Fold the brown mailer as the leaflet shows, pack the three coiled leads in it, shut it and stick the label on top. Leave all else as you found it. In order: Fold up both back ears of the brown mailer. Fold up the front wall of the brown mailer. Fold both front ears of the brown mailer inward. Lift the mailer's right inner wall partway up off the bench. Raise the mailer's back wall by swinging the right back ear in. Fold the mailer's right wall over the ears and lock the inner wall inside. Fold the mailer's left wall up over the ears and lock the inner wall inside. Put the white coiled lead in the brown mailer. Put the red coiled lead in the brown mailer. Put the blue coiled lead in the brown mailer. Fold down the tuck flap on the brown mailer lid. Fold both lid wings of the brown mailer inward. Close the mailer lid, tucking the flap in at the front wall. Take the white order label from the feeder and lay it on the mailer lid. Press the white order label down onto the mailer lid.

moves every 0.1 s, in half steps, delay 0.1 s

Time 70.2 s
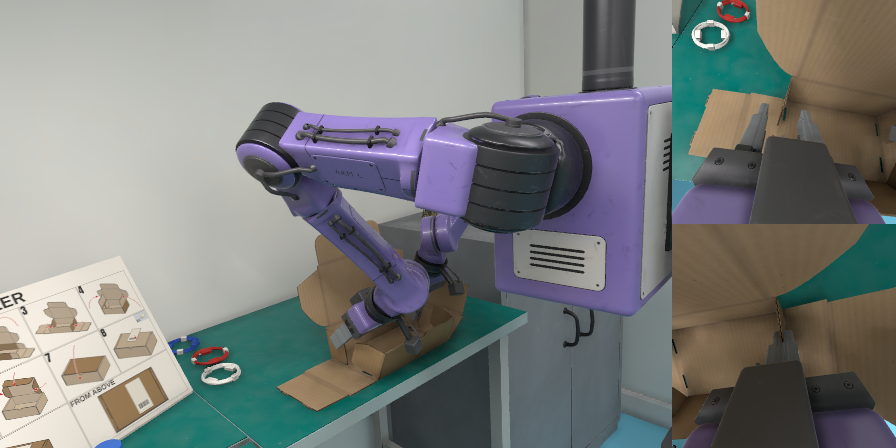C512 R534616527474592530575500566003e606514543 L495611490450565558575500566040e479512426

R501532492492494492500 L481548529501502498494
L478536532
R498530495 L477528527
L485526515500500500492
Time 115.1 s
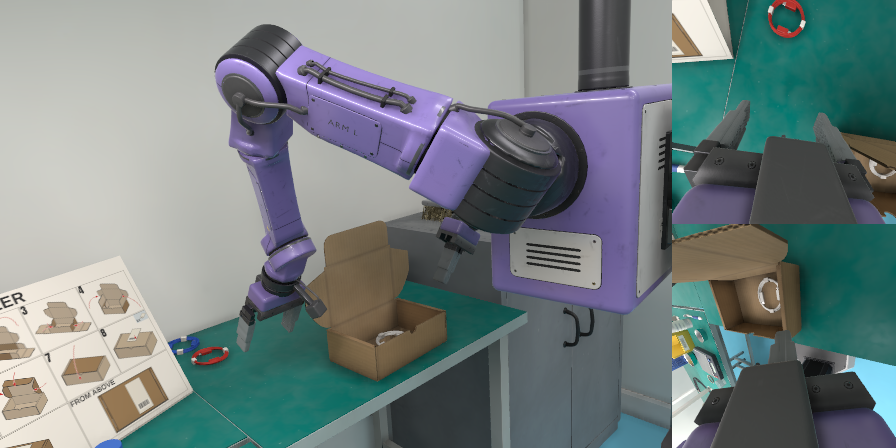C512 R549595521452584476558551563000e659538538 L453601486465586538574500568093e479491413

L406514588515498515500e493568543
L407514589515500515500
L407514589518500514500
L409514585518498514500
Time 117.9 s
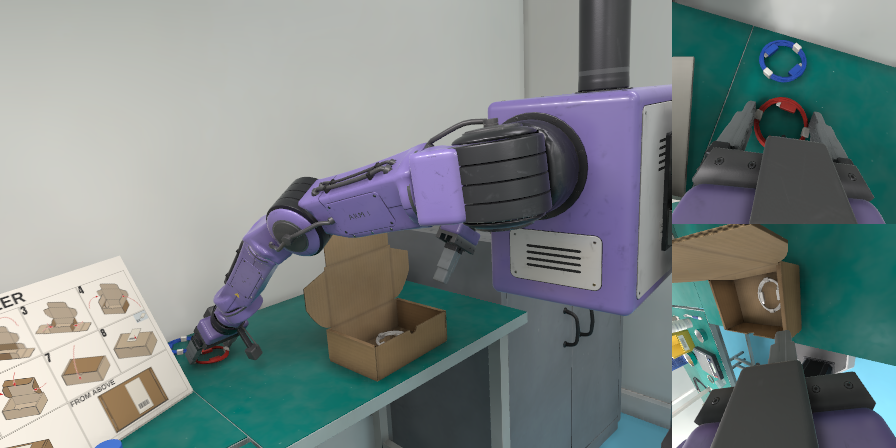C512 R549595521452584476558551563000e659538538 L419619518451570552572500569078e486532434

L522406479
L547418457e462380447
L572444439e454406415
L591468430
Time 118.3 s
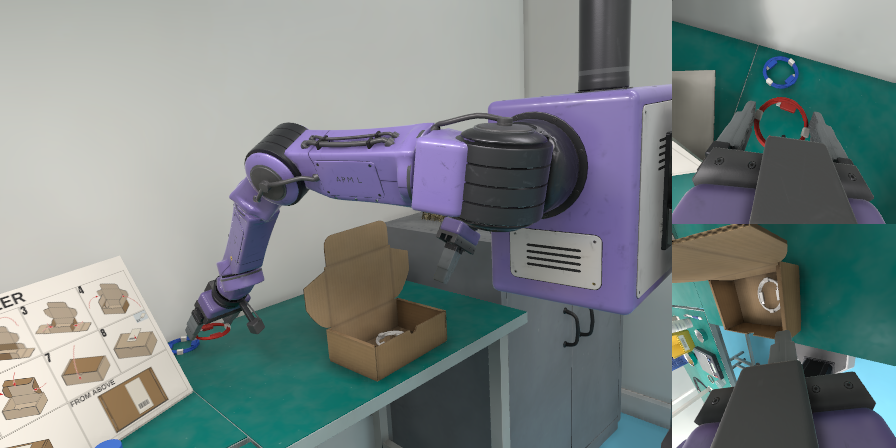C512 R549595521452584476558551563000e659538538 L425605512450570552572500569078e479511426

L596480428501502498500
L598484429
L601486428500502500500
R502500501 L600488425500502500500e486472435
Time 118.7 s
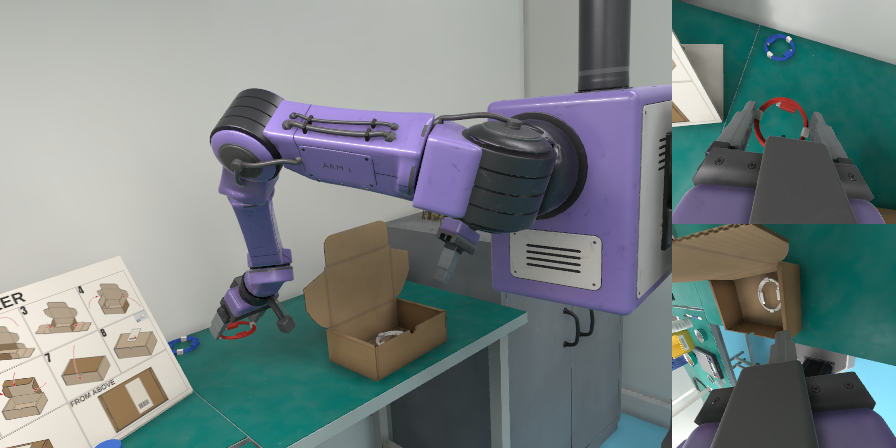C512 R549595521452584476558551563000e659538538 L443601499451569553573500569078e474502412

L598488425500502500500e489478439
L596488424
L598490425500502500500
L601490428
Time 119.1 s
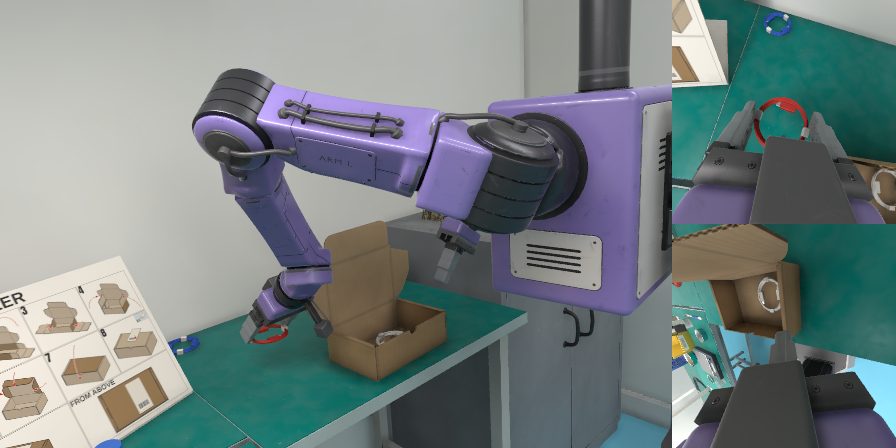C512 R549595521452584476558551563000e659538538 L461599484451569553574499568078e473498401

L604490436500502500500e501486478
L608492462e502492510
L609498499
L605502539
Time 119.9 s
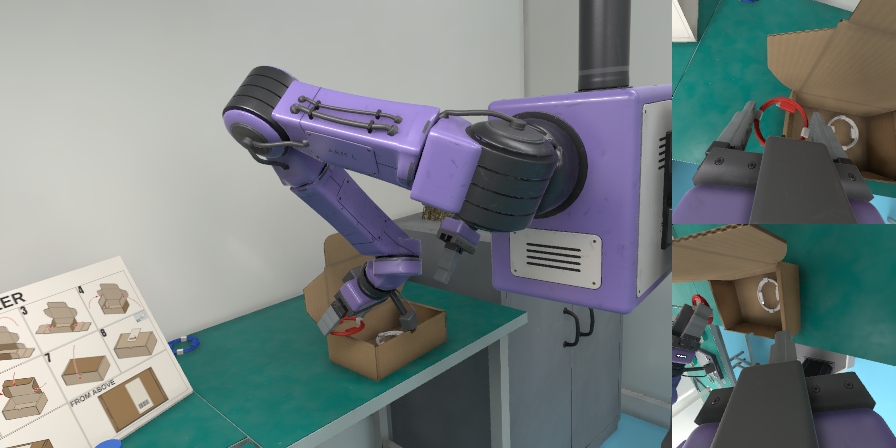C512 R549595521452584476558551563000e659538538 L498598491452569553574500567078e481499424

L585506587e552534588
L580506582
L573506573
L555502554
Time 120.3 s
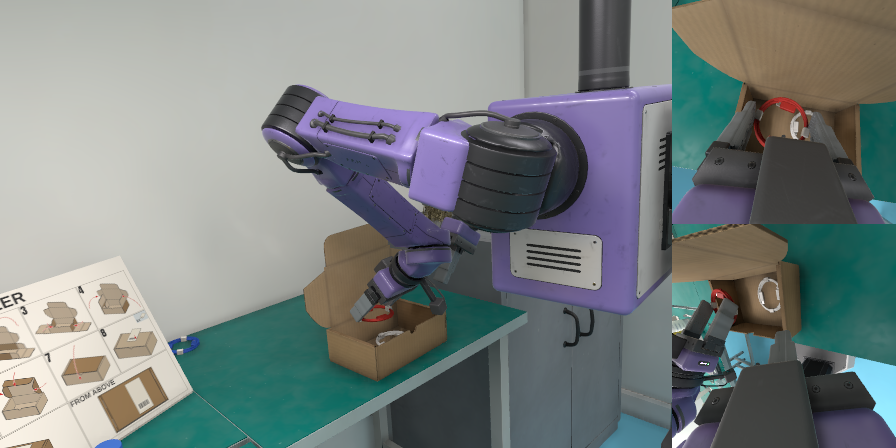C512 R549595521452584476558551563000e659538538 L513600506452569553574500567078e491504439

L529502528
hold
hold
hold
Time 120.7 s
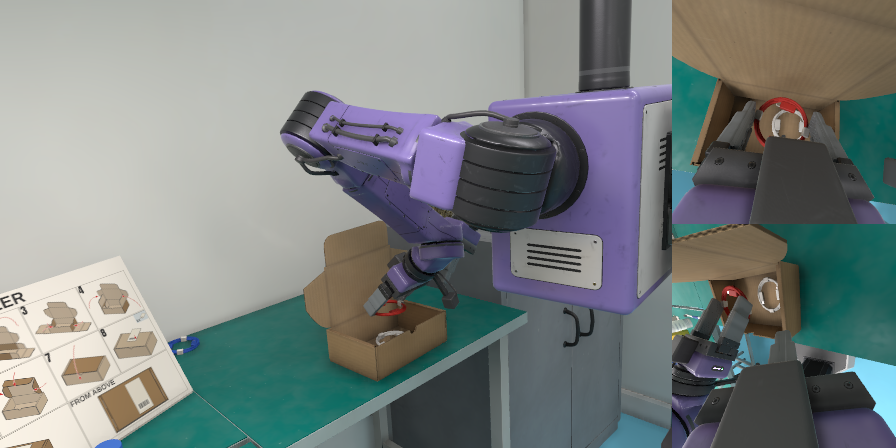C512 R549595521452584476558551563000e659538538 L516600509452570554575500567078e494505442

hold
L497526503503500493500
L492556508506500485500
L488580508509500480500
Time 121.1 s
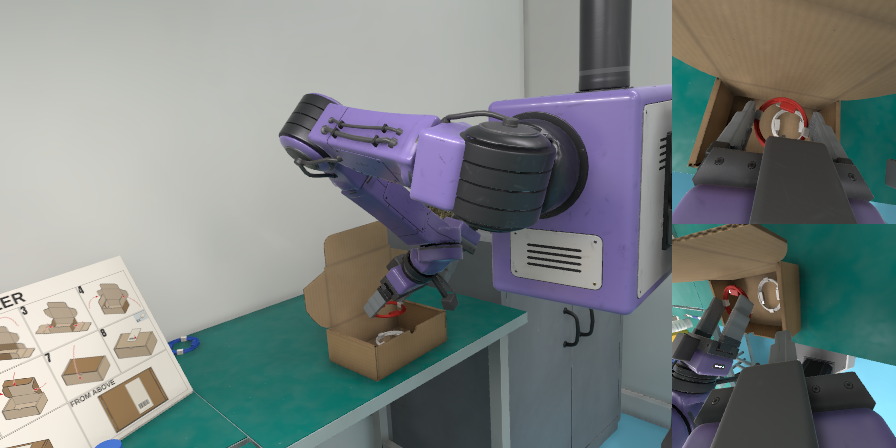C512 R550595521452584476558551563000e659538538 L516604510455570555574496567078e492509441

L488580508509500480500e476572485
L493568506506502485500e481564488
L497550503
L500528500
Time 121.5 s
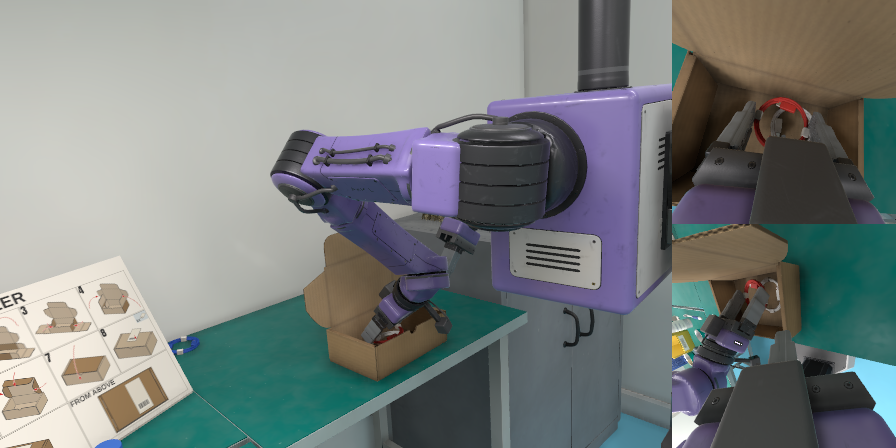C512 R549595521452584476558551563000e659538538 L514617511462572558574486566078e489520439

L501510498500500500511
hold
L500500500
hold
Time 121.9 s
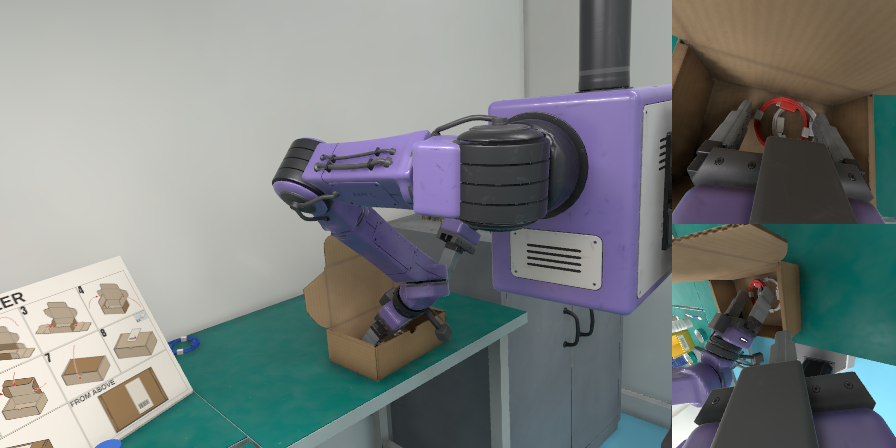C512 R549595521452584476558551563000e659538538 L514619511462572558574486566089e489521439

L500494500
L503468499496500505500
L504434495492500509500
L501404487487500514500
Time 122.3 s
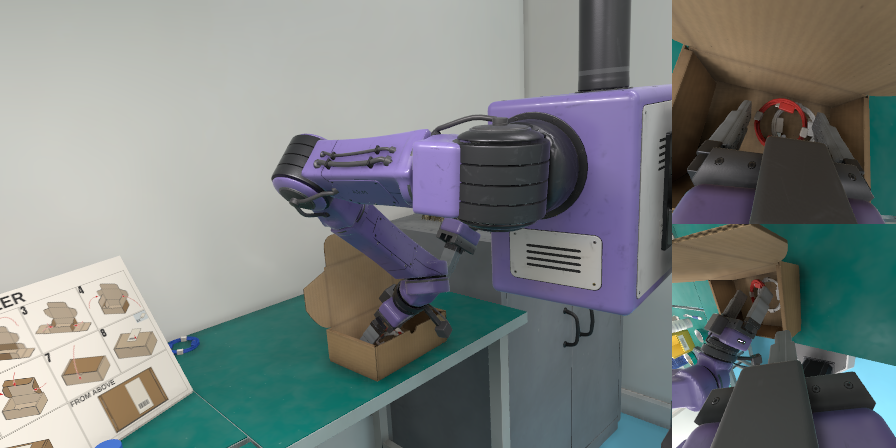C512 R549595521452584476558551563000e659538538 L515613511460572556574489566089e490517440

L491396476487500516500
L464420452490500513500e482424462
L438454427e459448434
L416482412498498504500e448466419
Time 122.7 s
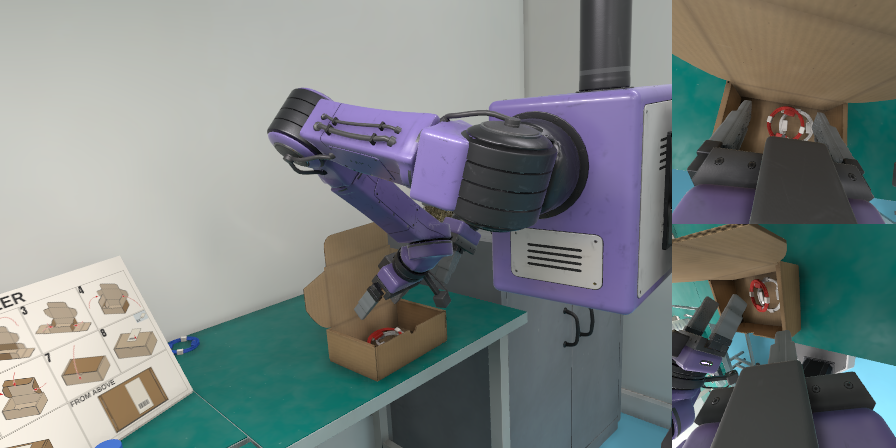C512 R550595521452584476558551563000e659538538 L509598503455572552575499566089e487502434

L411492407501498503503e447472410
L413494408e452478403
L415496409503500503500e456482396
L414496411e461486388
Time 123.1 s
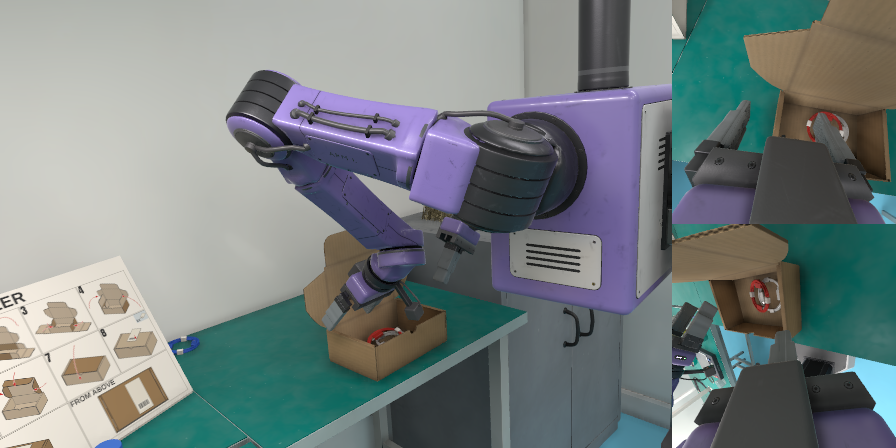C512 R549595521452584476558551563000e659538538 L493597487454571553575499567092e477498416

L411496414
L404500430502498501500
L395504455
L393510500501498503500
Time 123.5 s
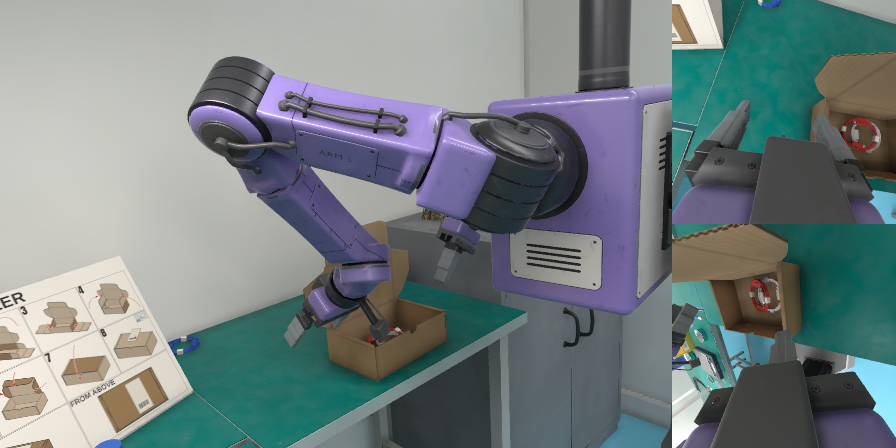C512 R549595521452584476558551563000e659538538 L476597473453570554575499567092e473496395

L394514539501498503500
L400518566e497522533
L404518576500496500500e498522545
L407518580e501526557
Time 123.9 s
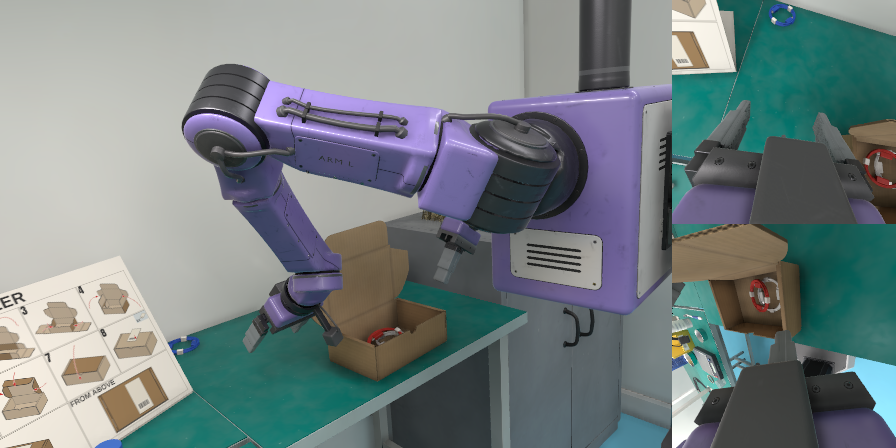C512 R549595521452584476558551563000e659538538 L456600483452569553574499568092e472500398

L407516580e505530565
L407516580500498500500e508530567
L406516581e512536573
L406518581500498500500e519540582
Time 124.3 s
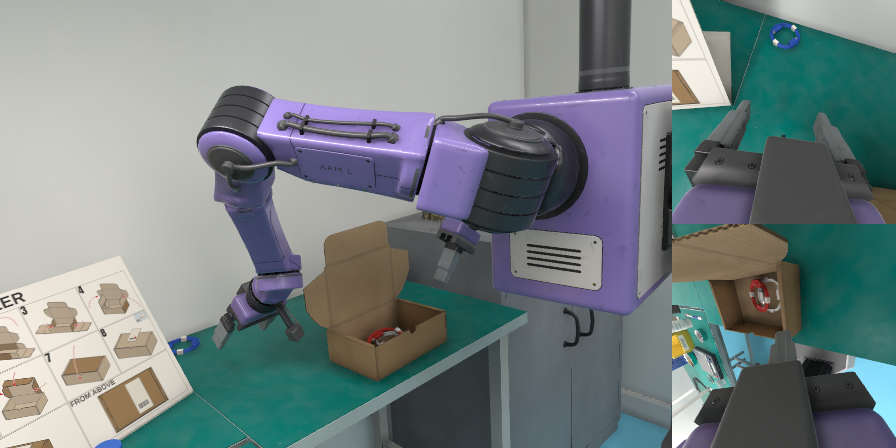C512 R549595521452584476558551563000e659538538 L441603495451570552573500569092e473503407

L409518580500498500500e526544585
L416518575e535548591
L428514567502498501500e541548583
L454506546e532534557
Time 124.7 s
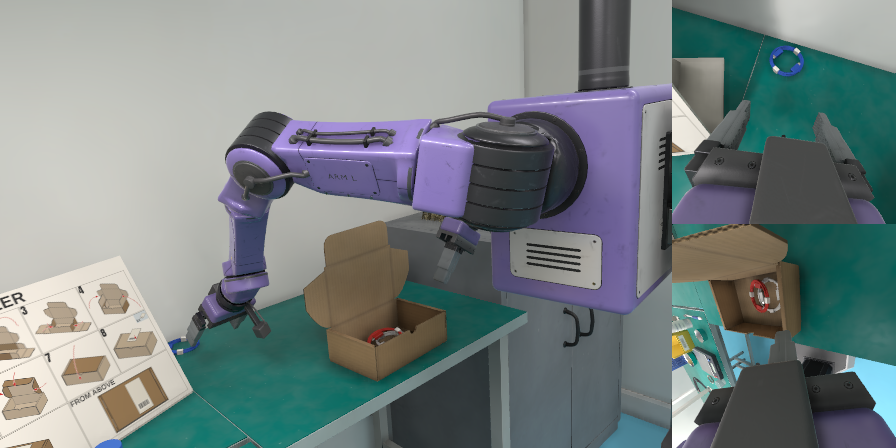C512 R549595521452584476558551563000e659538538 L422607511450570552572500570092e479513426

L481500524
hold
hold
hold
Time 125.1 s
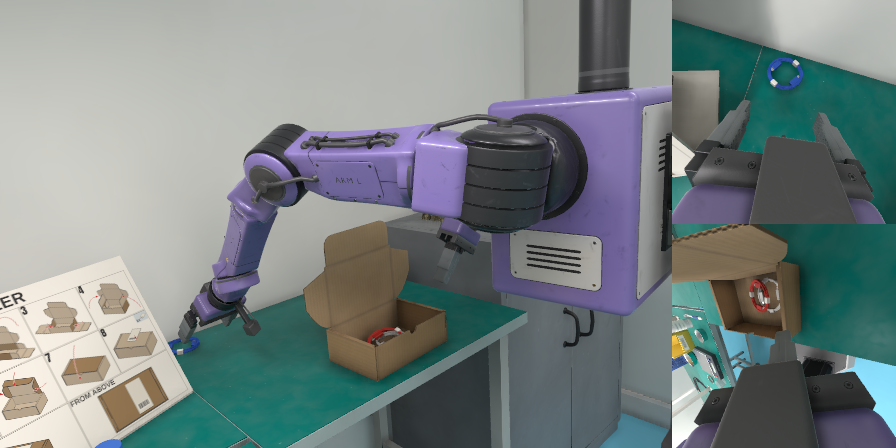C512 R549595521452584476558551563000e659538538 L420607514450569552572499570092e481515430

R512502512
R526504524
R543508536503502499500
R550508541
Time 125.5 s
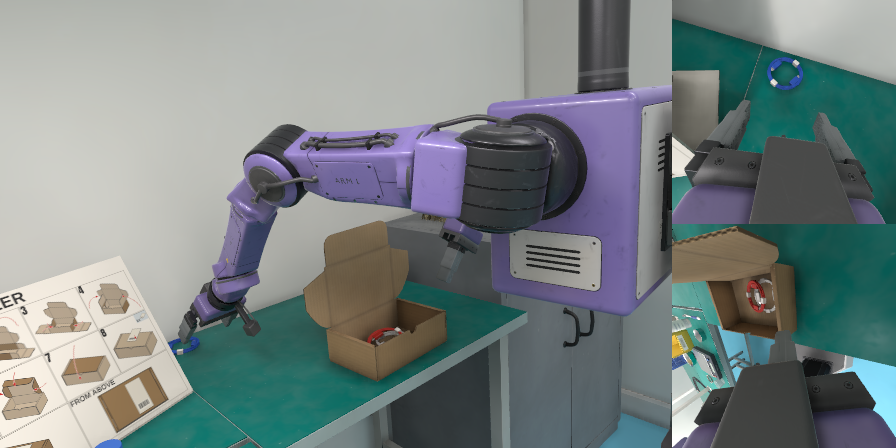C512 R552595524452584476558551563000e661537538 L420607514450569552572499570092e481516430

R547508538
R538506534503500499500
R522504520 L500500500
hold
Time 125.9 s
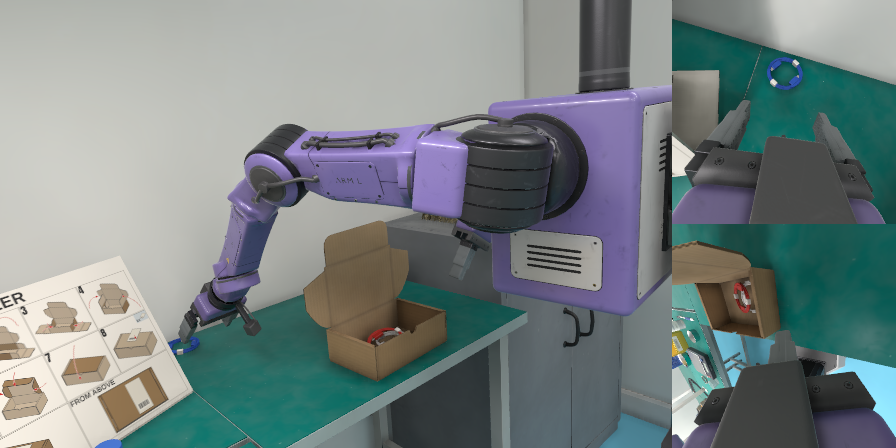C512 R561597531453585478559549564000e668531535 L420607514450569552572499570092e481516430

hold
hold
B504500500
B516500500
B533500500
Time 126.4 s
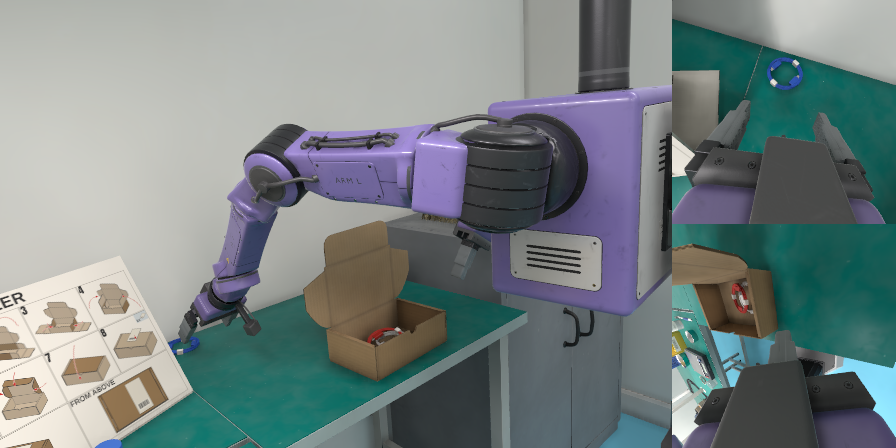C512 R560596532452585478559549564000e667531537 L420606514450569552572499570092e480516432

R496504505 B547500500
B552500500
B550500499
B540500499
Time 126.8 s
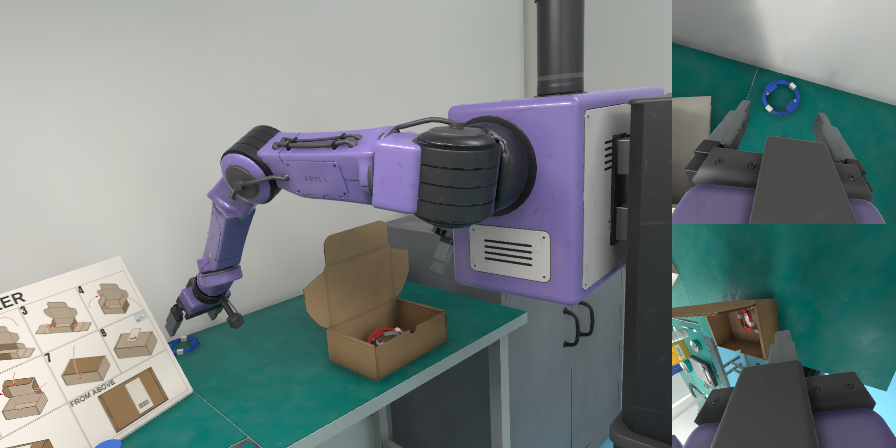C512 R546597546453585478559549564000e653531551 L405608529450570552572499570092e466516446

B524500499
hold
hold
hold
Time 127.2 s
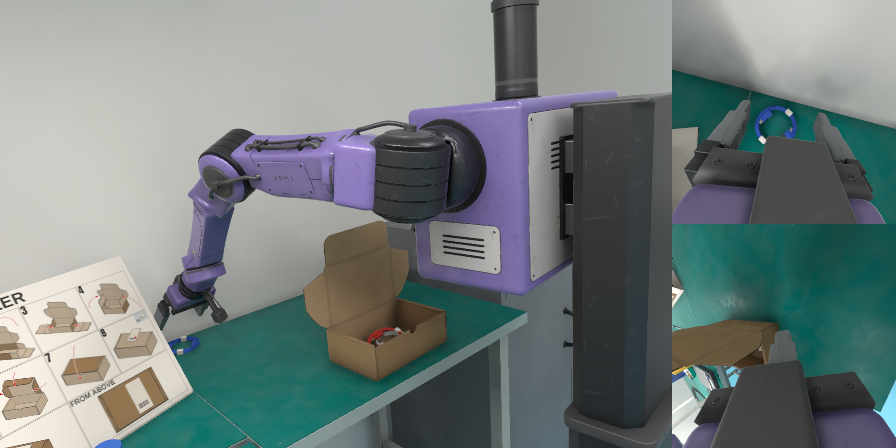C512 R540597553453585478559549564000e648531556 L400608535450570552572499570092e461516451

hold
hold
hold
hold
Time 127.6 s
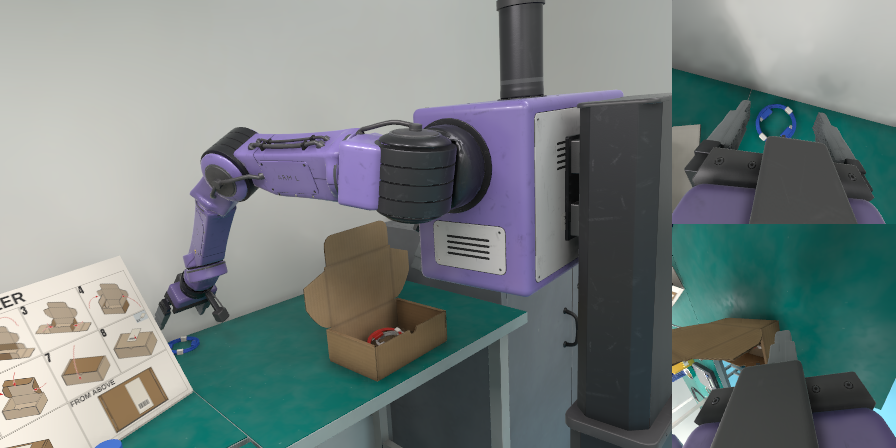C512 R541597552453585478559549564000e649531555 L400607535450569552572499570092e461516451

hold
L501516498498500499500
L501538498495500496500
L501558498493500495500
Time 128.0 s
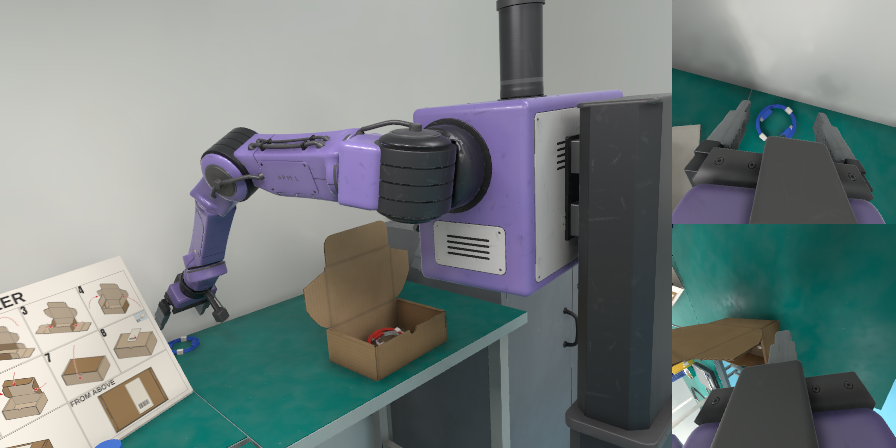C512 R541596552453585478559549564000e649531555 L400609534450570551572500570092e462517452

L501562498495500496500
L501556498497500497500
L501544498
L500526500
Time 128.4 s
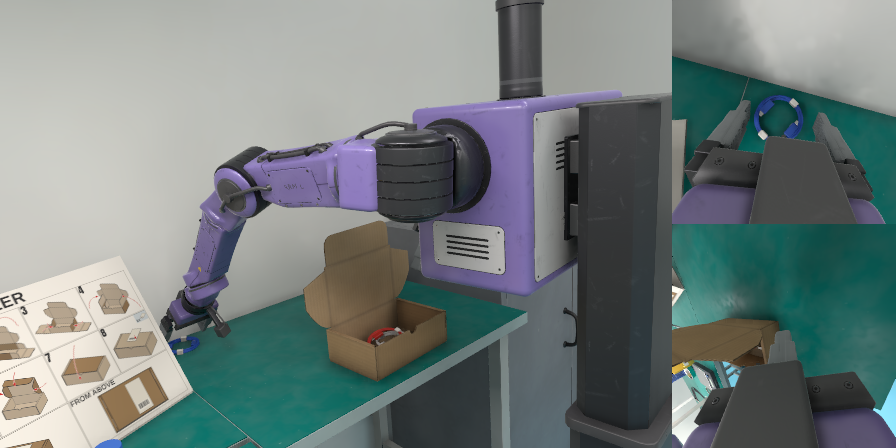C512 R541597552453585478559549564000e649531555 L401619534452573549572500570092e465526455

hold
hold
hold
L500498500500500500468
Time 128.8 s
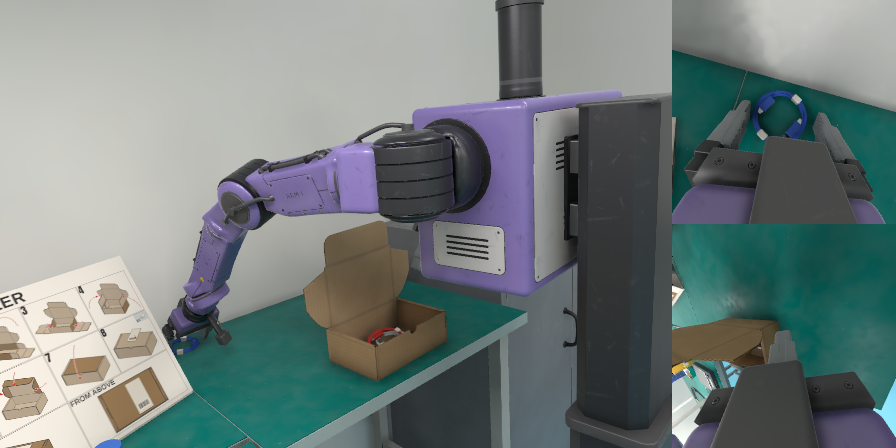C512 R541597552453585478559549564000e649531555 L401622534453573549572499570092e465528455

hold
L500500500
hold
L501486498
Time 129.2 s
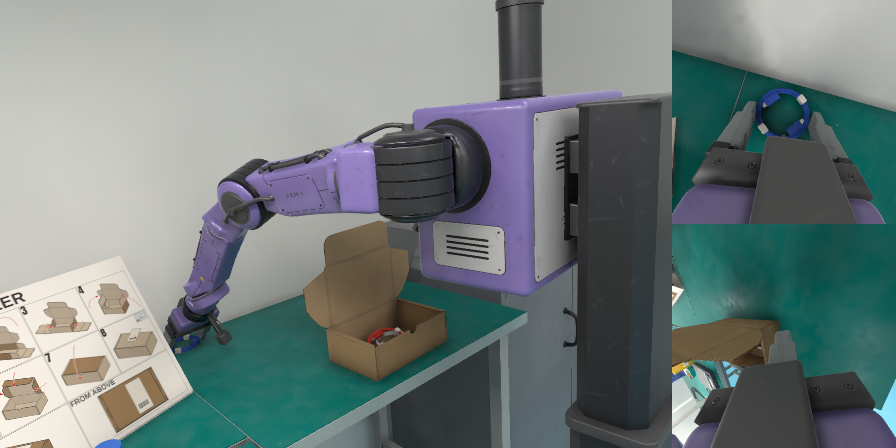C512 R541597552453585478559549564000e649531555 L401622534453573549572499570077e465528455

L501464498
L500438500
L501424498
L501422498
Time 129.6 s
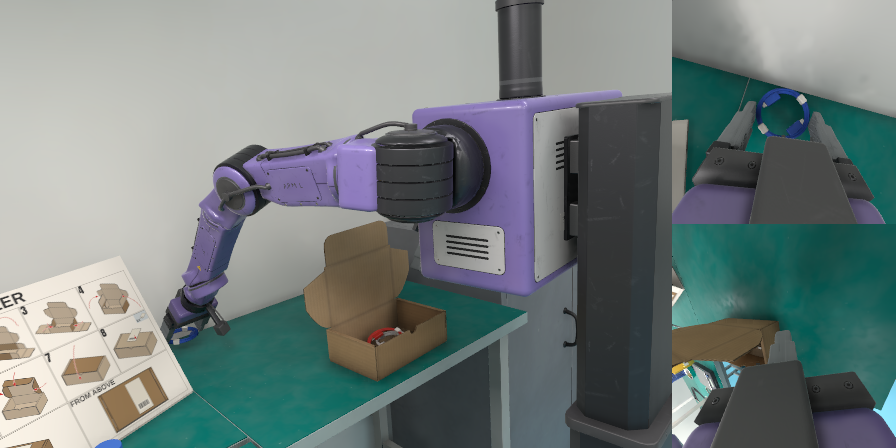C512 R541597552453585478559549564000e649531555 L400613534452573549572499570077e464519454

L501434498
L501454498
hold
hold
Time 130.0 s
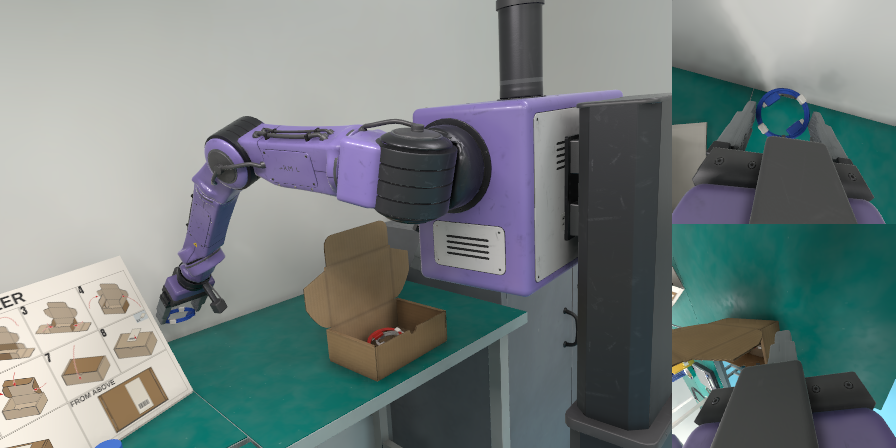C512 R541597552453585478559549564000e649531555 L401603534453573549572499570077e463511452

hold
L499500502
hold
hold
hold
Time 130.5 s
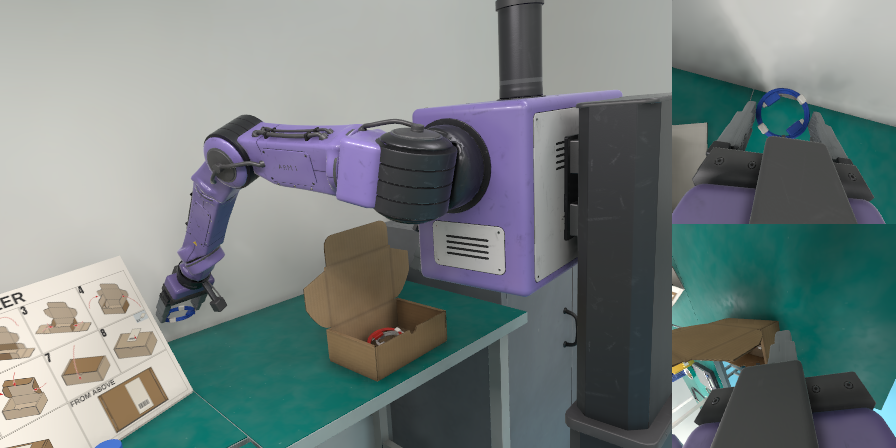C512 R541597552453585478559549564000e649531555 L400603534453573549572499570077e463511452

B496500500
B484500500
B468500500
B454500501
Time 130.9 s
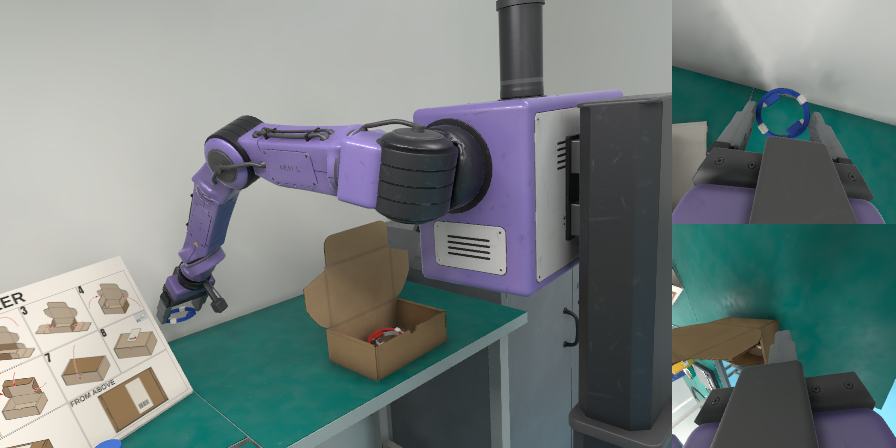C512 R543597550453585478559549564000e653531551 L403604532453573549572499570077e467511447

B448500501
B450500501
B460500501
B475500501
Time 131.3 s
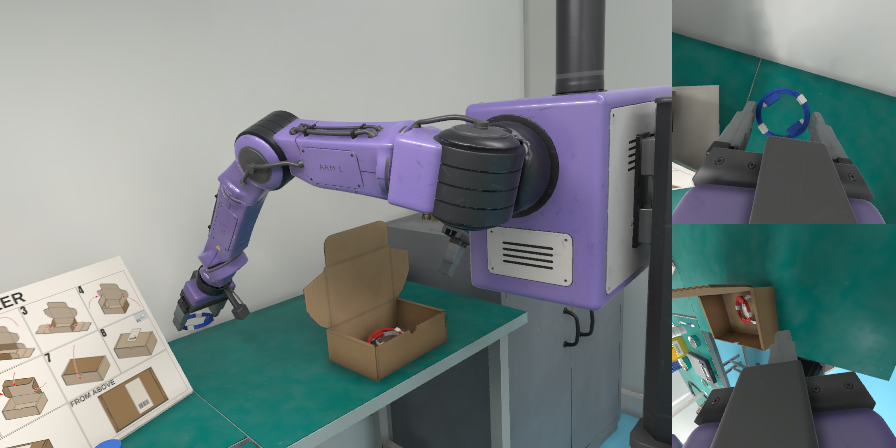C512 R559596533452585479559549564000e667531536 L418602515452573550572499570077e481511433

hold
hold
hold
L500500500
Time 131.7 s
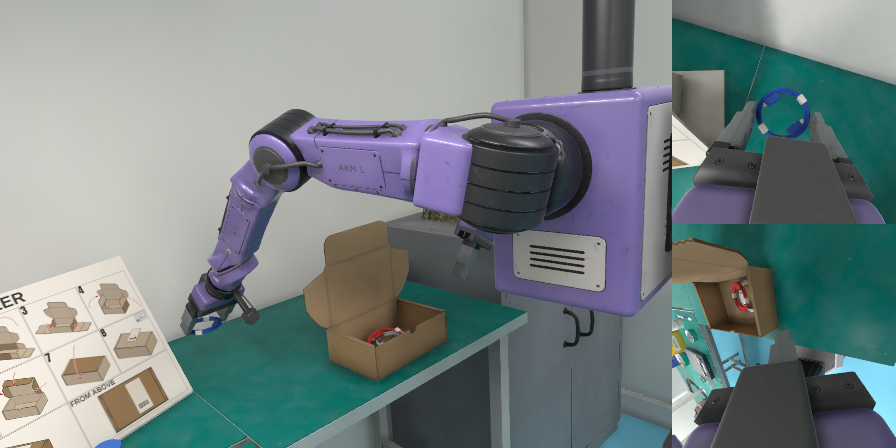C512 R561597531453585478559549564000e668531535 L420603513452573549571499570077e483511431

hold
hold
hold
hold
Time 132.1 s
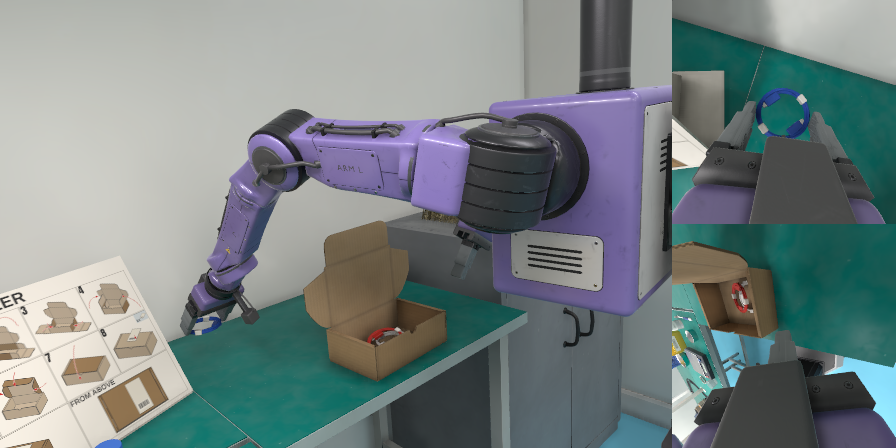C512 R561596531453585478559549564000e668531535 L420603513452573549571499570077e483511431

L519500482e499474491
L540496463
L561492446500502500500
L576490435
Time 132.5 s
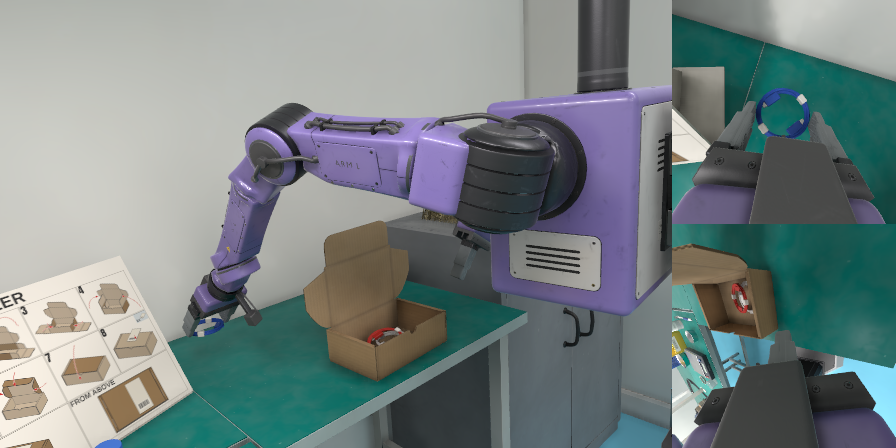C512 R561597531453585478559549564000e668531535 L424603509452573549571500570077e481505426

L587488429
L595488426500502500500
L598488425500504500500
L597488422e486472426
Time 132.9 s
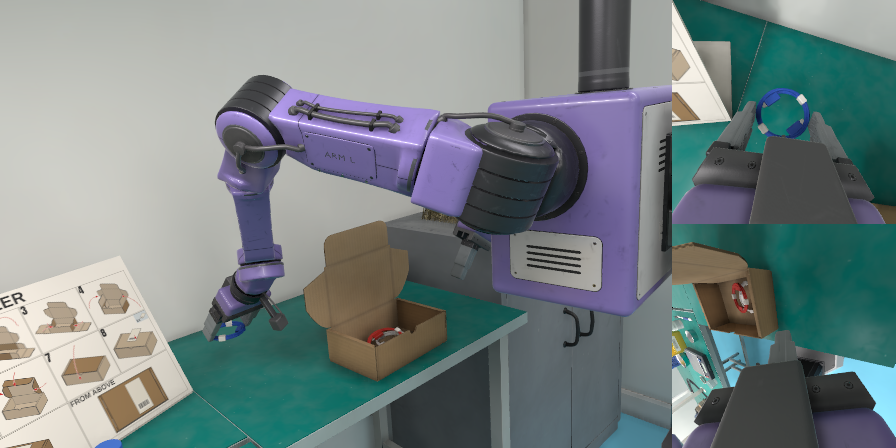C512 R561597531453585478559549564000e668531535 L438601497453573550572500569077e477499414

L596490419e490478432
L596490419498502499500e494480439
L595492421
L598490425498502499500
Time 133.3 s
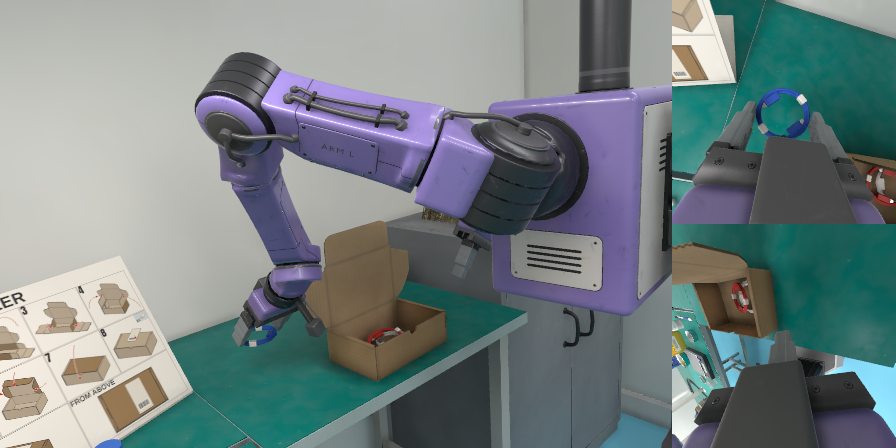C512 R561597531453585478559549564000e668531535 L458598481454573551574500568077e474493399

L602494441
L609496475500502500500
L608502512e510502563
L602506551e518512595
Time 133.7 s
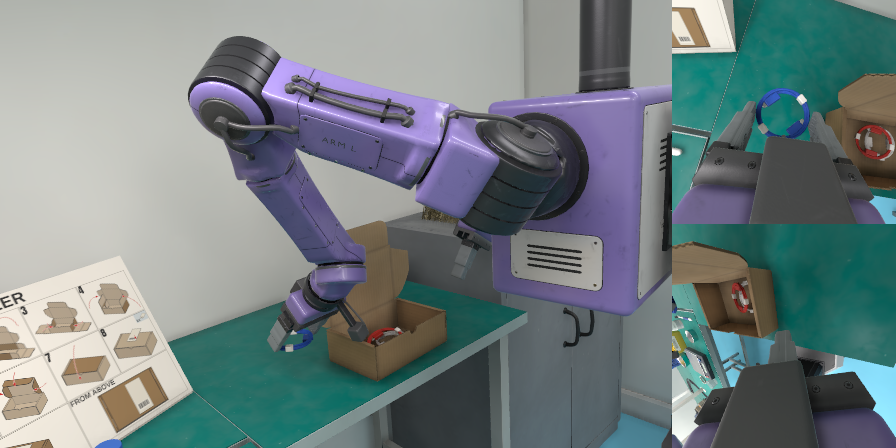C512 R561596531453585478559549564000e668531535 L477597472454573551574499567077e476491401

L594508575e527518610
L589508586e536520614
L589508586e543522608
L587508586e547524599
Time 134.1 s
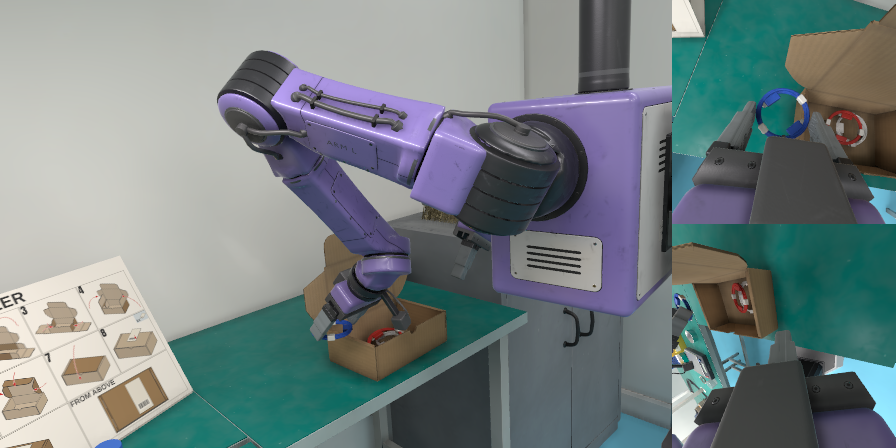C512 R561597531453585478559549564000e668531535 L494598486454573551574500567077e482495422

L584506582e548526586
L574504576
L560504558
L534504532
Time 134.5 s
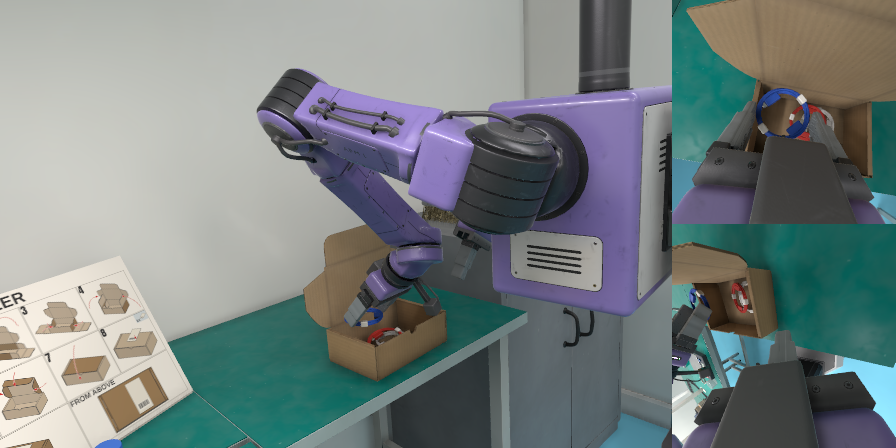C512 R561597531453585478559549564000e668531535 L509600500454573551574500567077e491499436

hold
hold
L498498499
hold
